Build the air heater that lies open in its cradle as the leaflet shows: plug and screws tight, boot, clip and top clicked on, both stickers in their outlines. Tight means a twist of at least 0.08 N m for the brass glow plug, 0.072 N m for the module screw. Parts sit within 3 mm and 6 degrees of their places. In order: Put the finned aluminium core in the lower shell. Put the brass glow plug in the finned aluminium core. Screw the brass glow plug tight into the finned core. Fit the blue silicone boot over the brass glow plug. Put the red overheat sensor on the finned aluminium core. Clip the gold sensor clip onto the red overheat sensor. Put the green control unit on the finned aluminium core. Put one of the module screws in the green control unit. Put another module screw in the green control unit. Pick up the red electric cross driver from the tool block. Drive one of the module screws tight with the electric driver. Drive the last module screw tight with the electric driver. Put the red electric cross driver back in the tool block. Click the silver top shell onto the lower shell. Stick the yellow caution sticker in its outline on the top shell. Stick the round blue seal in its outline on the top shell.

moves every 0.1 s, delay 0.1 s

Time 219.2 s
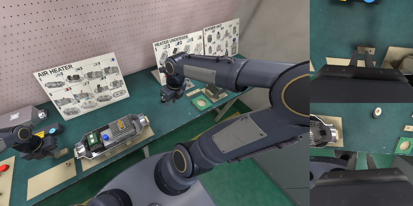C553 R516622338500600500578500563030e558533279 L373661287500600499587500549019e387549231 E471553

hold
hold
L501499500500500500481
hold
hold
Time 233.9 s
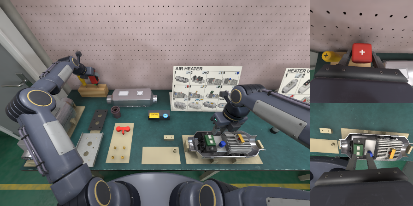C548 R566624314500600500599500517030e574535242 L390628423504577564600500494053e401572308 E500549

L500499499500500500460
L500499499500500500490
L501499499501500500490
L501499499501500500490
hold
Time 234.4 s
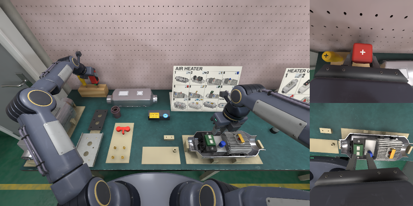C548 R566624314500600500599500517030e574535242 L390628423504577564600500494042e401573308 E500549

L500500499500500500500
hold
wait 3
L501489499
L501478499
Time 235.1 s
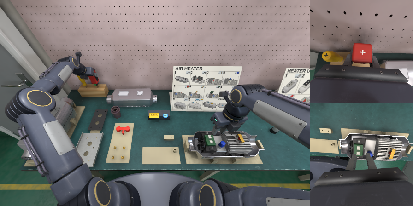C548 R566624314500600500599500517030e574535242 L390628423504577564600500494042e401572308 E500549

L501466499
L501461498
L504460496501501500500
L510462491501503500500
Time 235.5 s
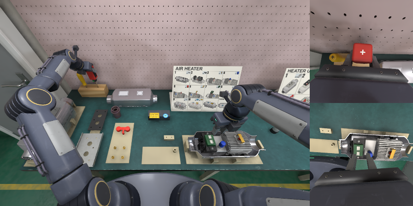C548 R566624314500600500599500517030e574535241 L390617423504577564600500494042e403570308 E500549

L526473479500507500500
L540482466500511500500
L549489459500513500500
L550491458500513500500
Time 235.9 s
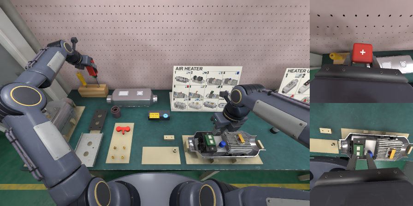C548 R566624314500600500599500517030e574535241 L399606415509576564599500485042e404560300 E500549

L552492458500513499500
L551492459499513499500
L551491458499513500500
L553491458500514500500
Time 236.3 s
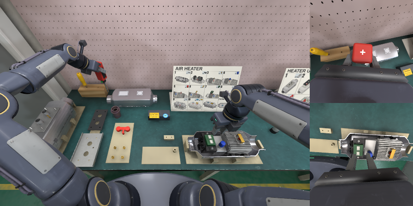C548 R566624314500600500599500517030e574535242 L419603399521576561595500468042e404549285 E500549

L553491457500513500500
L551492458500513500500
L552491458500513500500
L552491458500513499500
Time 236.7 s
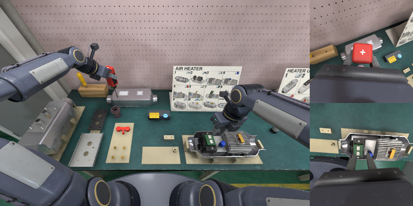C548 R566624314500600500599500517030e574535242 L441600382531577556587500451042e408542273 E500549

L552491458500513499500
L551492458500513500500
L552492457500512500500
L551491458500512500500
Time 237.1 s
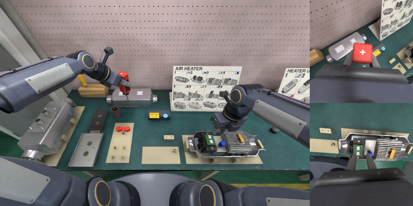C548 R566624314500600500599500517030e574535242 L462597365541576550577500436042e412538263 E500549

L550491458500512500500
L550491459500513499500
L550491458500513499500
L551491457500513500500
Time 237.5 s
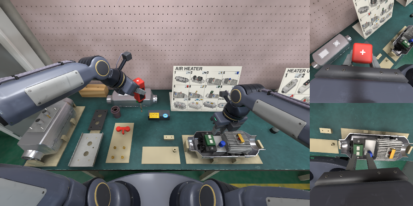C548 R566624314500600500599500517030e573535242 L482594349549576542565500424042e415536257 E500549

L550491458500512500500
L550491458500512500500
L549492458500512499500
L547492459500512499500e501502521
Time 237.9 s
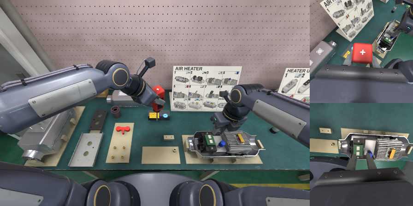C548 R566624314500600500599500517030e573535242 L503591332555577533551500414042e416536258 E500549

L539492466500510500500e502502523
L530493474500508500500e504502520
L517496485e504501511
L506498494e502500503
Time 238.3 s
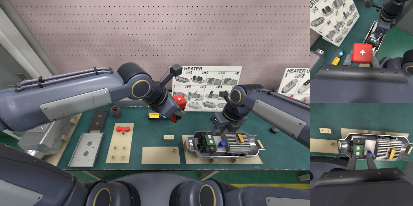C548 R566624314500600500599500517030e573535242 L520589318559577525538500408042e417536266 E500549

hold
hold
hold
hold
L498499499
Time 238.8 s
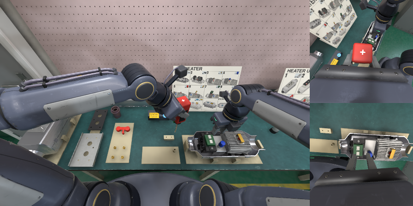C548 R566624314500600500599500517030e573535242 L522589317560576524537500407042e417536267 E500549

hold
hold
hold
B499497500
B496487500
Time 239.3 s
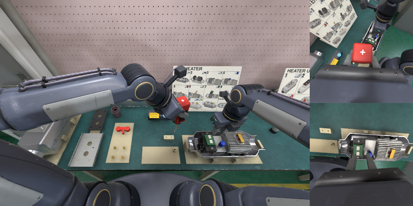C548 R566624314500600500599500517030e573535242 L521589317560576524537500407042e417536266 E500549

B492473501
B487458502
B484448502
B482442502
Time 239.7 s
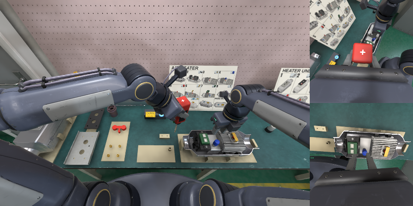C548 R566624314501600500599499517030e575535242 L522589317560576524537500407042e419536266 E500549

B481439502
B482443502
B484449501
B487458501
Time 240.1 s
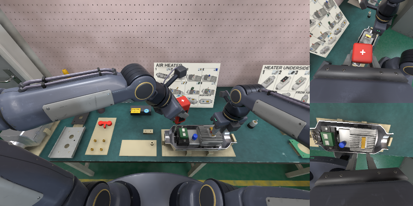C548 R565624314500600500599500517030e573535242 L521589317560577524537500407042e417536267 E500549

B492473501
B496486501
hold
hold
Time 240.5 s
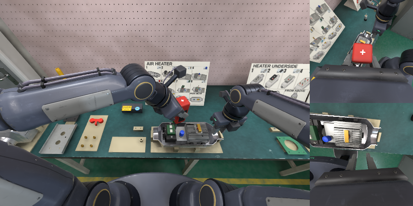C548 R565624314500600500599500517030e572535243 L521589317560577524537500407042e416536266 E500549

hold
hold
hold
hold
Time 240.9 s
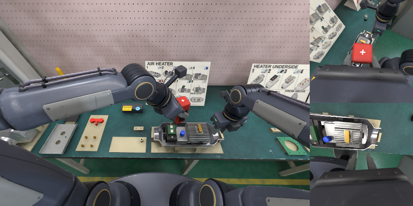C548 R566624314500600500599500517030e573535242 L521589317560576524537500407042e417536267 E500549

hold
L498507499
L496515499
L495519499
L495518499
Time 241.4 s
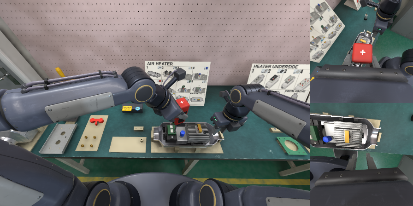C548 R566624314500600500599500517030e573535242 L521592317560576524537500407042e417536267 E500549

L496516499
L497515499
L498510499501499499500
L499508499
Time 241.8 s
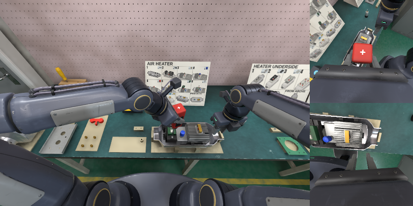C548 R566624314500600500599500517030e573535242 L519599317560576524537500407042e417537267 E500549

L499506499500500500500
L500506499
L499505499
hold
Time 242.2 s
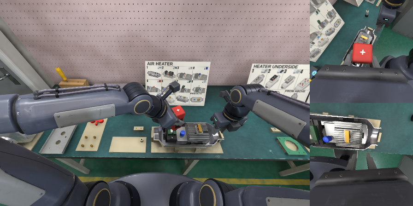C548 R566624314500600500599500517030e573535242 L520602317560576524537500407042e417537268 E500549

hold
hold
hold
hold
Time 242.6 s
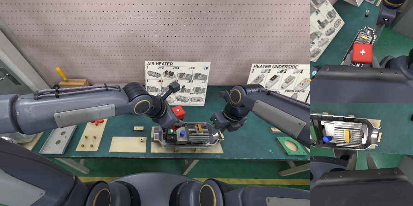C548 R566624314500600500599500517030e573535242 L520602317561576525537500407042e417537268 E500549

L499505500
hold
hold
hold
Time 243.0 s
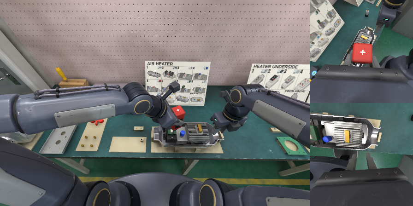C548 R566624314500600500599500517030e573535242 L520602317561576524537500407042e417537268 E500549

L499505499
hold
hold
hold
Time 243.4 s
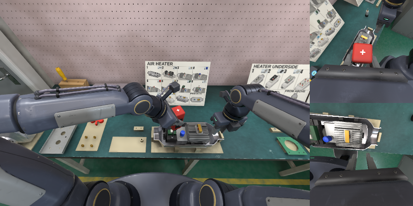C548 R566624314500600500599500517030e573535242 L520602317561576524537500407042e417537268 E500549

hold
hold
hold
hold
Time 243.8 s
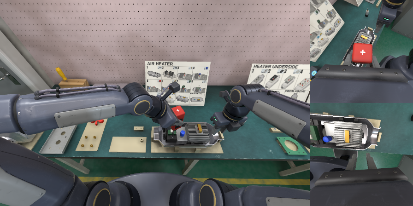C548 R566624314500600500599500517030e573535242 L520602317561576524537500407042e417537268 E500549

hold
hold
hold
hold
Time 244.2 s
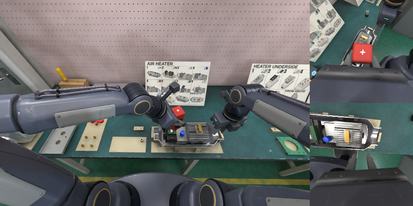C548 R566624314500600500599500517030e573535242 L520602317561576524537500407042e417537268 E500549

L499504499
hold
hold
hold
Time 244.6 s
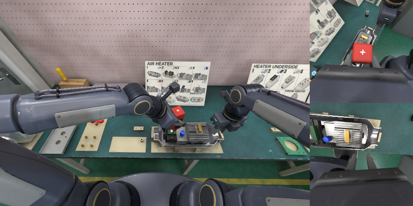C548 R566624314500600500599500517030e573535242 L520602317561576525537500407042e417537268 E500549

L499504499
hold
hold
hold
